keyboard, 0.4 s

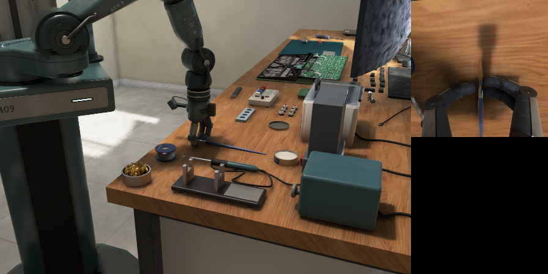R -20 448 975, 0 100 0, 39 0 92, 12, tips 0 -13 107, 10 13 108, -10 13 108. Camera 446, 0 40 92, 100 1 0

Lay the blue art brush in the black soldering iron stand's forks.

> x4 thumb 0 2 1 index 0 -1 1 middle 0 -1 1
